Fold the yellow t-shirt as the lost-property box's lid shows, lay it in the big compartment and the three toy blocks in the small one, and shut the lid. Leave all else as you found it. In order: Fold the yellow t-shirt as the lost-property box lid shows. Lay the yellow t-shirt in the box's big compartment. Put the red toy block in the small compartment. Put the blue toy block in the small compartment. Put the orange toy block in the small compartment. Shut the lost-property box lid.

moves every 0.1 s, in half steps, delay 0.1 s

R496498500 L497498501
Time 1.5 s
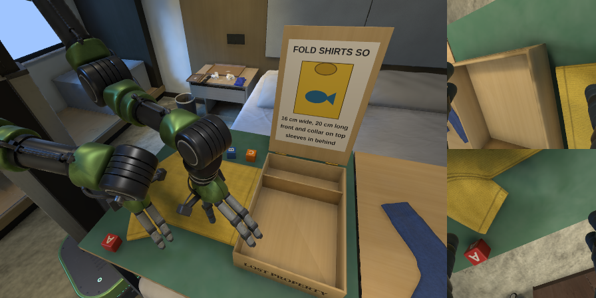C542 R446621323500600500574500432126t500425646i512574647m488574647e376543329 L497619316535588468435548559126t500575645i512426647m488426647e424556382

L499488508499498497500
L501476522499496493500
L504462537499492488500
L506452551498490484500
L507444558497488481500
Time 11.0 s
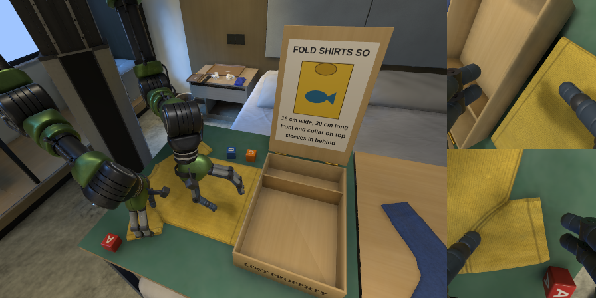C542 R438640337500600496504496400079t500450646i512546647m488546647e373567375 L494622338561576477421559483077t500546645i512452647m488452647e436588430

R486502496500514500500t500504500 L491524481490466522500t500499500i500504500m500504500
R486502496501514498500i500495500m500495500 L493524482490466522500t500496500i500503500m500503500
R486502496501516498500t500504500 L495522482490464522500t500499500
R488502497501516498500t500504500i500495500m500495500 L496522485491464525500t500495500i500503500m500503500
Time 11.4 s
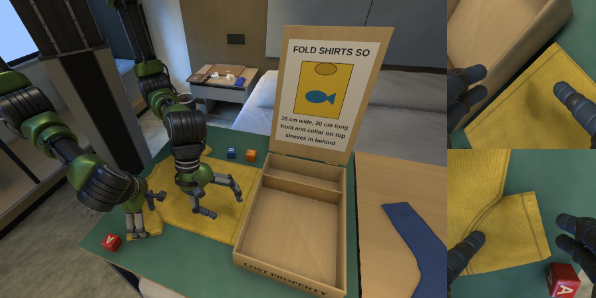C542 R436641336500600497496497400070t500454646i512542647m488542647e371568375 L493627335556582484420548465065t500540646i512458647m488458647e438586427

R488502497500516500500t500504500 L498522486491464525500t500499500i500503500m500503500
R488502497500514500500t500504500i500495500m500495500 L499522488491466525500t500495499i500504499m500504499
R488500497500514500500t500504500 L499522488493466525500t500487498i500510499m500510499
R487500499501514498500t500505500i500495500m500495500 L500520489494466524500t500496500i500505500m500505500
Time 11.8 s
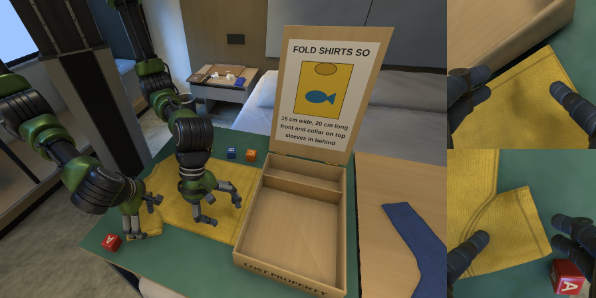C542 R435641335500600497488497401061t500459646i512537647m488537647e368570375 L492631333547588491423536448057t500536645i512462646m488462646e440584424

R487500499501514498500t500505500 L500518489494466524500t500499500i500502500m500502500
R487500499501514498500t500505500i500495500m500495500 L500518489494468524500t500496500i500504500m500504500
R489500500500512500500t500505500 L502516490496468524500t500500501i500503500m500503500
R489498500500512500500t500504499 L502516490496470524500t500496500i500503500m500503500
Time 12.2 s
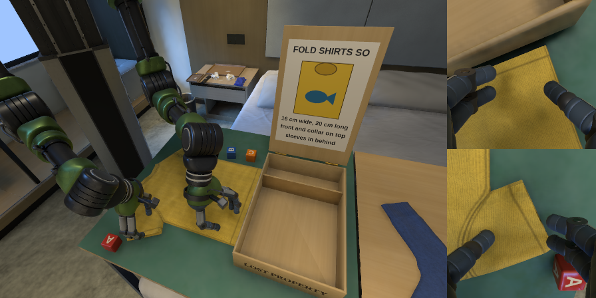C542 R433642335500600497480497402051t500464646i512532647m488532647e366572376 L492634331536593495430524433045t500530645i512468646m488468646e443582422

R489500500502512501500t500511497i500491498m500491498 L503516493496470524500t500500501i500502500m500502500
R489500500503512499500t500506500i500495500m500495500 L503516493497470523500t500495499i500503500m500503500
R489500500503512499500 L503514493497470523500t500488497i500509499m500509499
R489500500503512499500t500502500i500498500m500498500 L503514493497472523500t500497500i500504500m500504500
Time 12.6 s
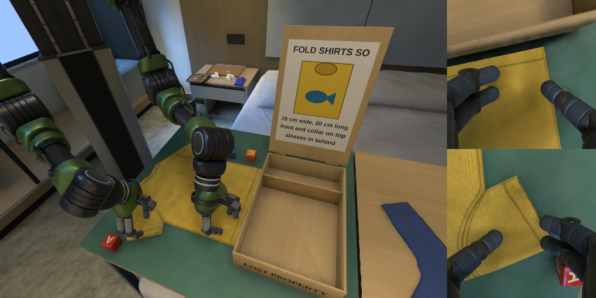C542 R432642334500600498474498403036t500473645i512526646m488526646e364574376 L493637330524597499439514422039t500527645i512471646m488471646e446580419

R489498500502512501500t500502500i500498500m500498500 L503512493497474523500t500500501i500504500m500504500
R491498500500510500500t500506499i500495499m500495499 L505512493497474521500t500499501i500502500m500502500
R491498500500510500500t500501500i500499500m500499500 L505512493498476519500t500502501i500501501m500501501
R490498502501508498500t500505499i500496499m500496499 L505510493498476519500
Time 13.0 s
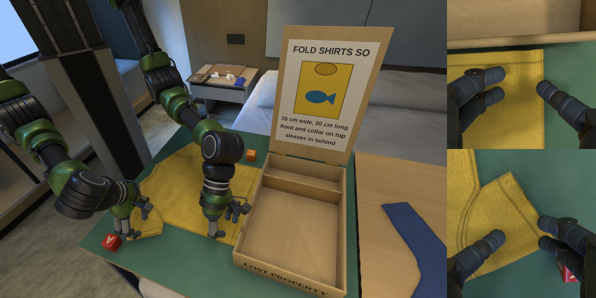C542 R431642334500600499468499405030t500476645i512523646m488523646e363575377 L494640328512599500451506413030t500523645i512476646m488476646e449577417

R490498502503508499500t500499501i500501501m500501501 L503510497498478519500
R491498500503508499500 L503508497499480517500t500501500
L503504499499486513500
Ri500501500m500501500
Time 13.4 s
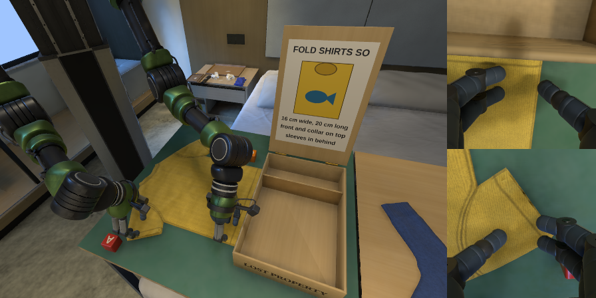C542 R430642334500600500464500407030t500476645i512523647m488523647e361576377 L494641327502600500461501408032t500525646i512476647m488476647e452575415

Rt500499500
L497498501
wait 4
R497498503
hold
hold
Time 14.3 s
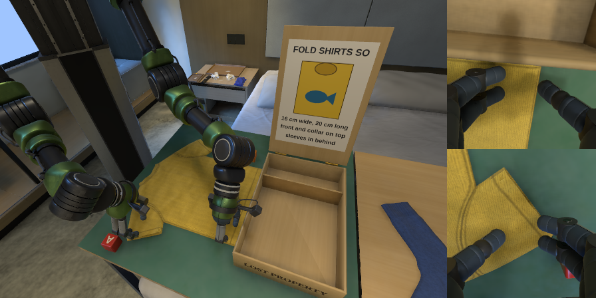C542 R430642334500600500463501407032t500475646i512524647m488524647e361576377 L494642327500600500463500407032t500525645i512476647m488476647e453574415

R497498503
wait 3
R497502501 L499502502
R497504501 L499504502
R499510502 L498510504
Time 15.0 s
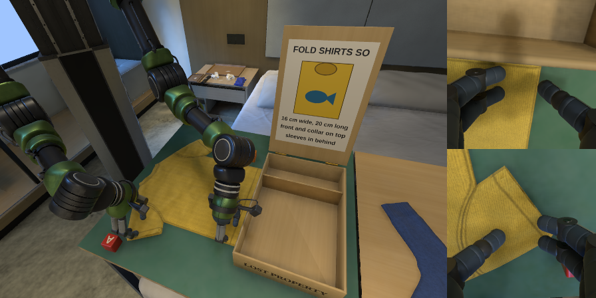C542 R429642334500600500463501407032t500475646i512524647m488524647e361577378 L494642327500600500463500407032t500525645i512476647m488476647e453574415

R499512502 L498512504
R499514502 L498514504
R499514502498500499500 L499514502
R499514502 L499514502
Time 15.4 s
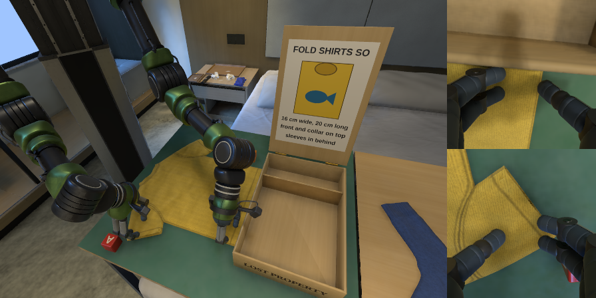C542 R430644334500600501463501407032t500475646i512524647m488524647e361576377 L495644327500600500463500407032t500525645i512476647m488476647e453574415

R498514504 L497514503
R498514504 L497512503
R499510502 L497510503
R499506502
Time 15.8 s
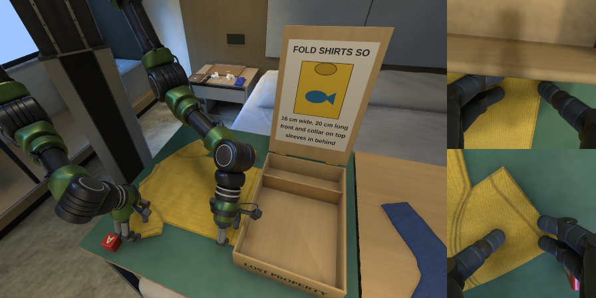C542 R430646335500600500463500407032t500475646i512524647m488524647e361576378 L495647327500600500463500407032t500525645i512476647m488476647e453574415

hold
hold
hold
R497502501 L499500502i500500499m500500499
L499502502
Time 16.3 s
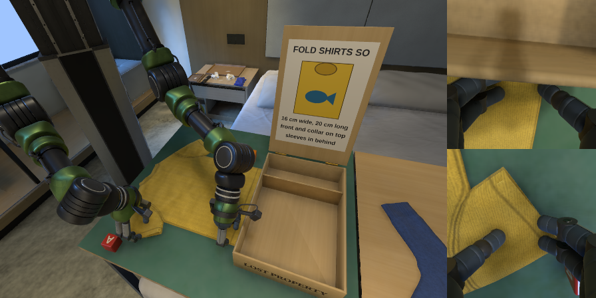C542 R430647335500600500463500407032t500475646i512524647m488524647e361576377 L495647328500600500463500407032t500525645i512476647m488476647e453574414

R497504501
R497504501 L497502501
L497502501
hold
Li500500501m500500501
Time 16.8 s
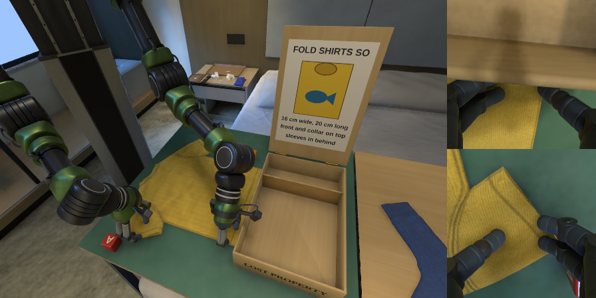C542 R430648335501600500463500407032t500475646i512524646m488524646e361576377 L495648328500600500463500407032t500525645i512476646m488476646e454573414

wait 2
R498502504t500503499i500499500m500498500 L498502504t500497499i500501500m500501500
Rt500508498i500494499m500494499 Lt500490497i500506498m500506498
R499502506t500516495i500488497m500488497 L499502506t500483494i500513496m500513496
R499500506t500522491i500482494m500483494 Lt500478491i500517494m500517494
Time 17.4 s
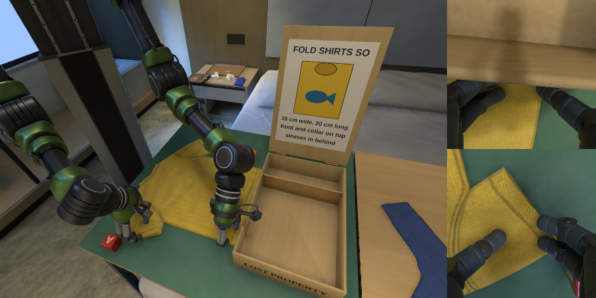C542 R430648335501600500463500407028t500477645i512523646m488522646e361576377 L495648328500600500463500407028t500522645i512477646m488477646e454573414

Rt500519492i500484495m500484495 L499500506t500483493i500515496m500515496
R499496506t500512495m500489496 L499496506t500489496i500511497m500511497
R499496506t500505499i500495499m500494499 L499496506t500494499i500507499m500507499
R499498506t500504500i500495499m500495499 L499496506
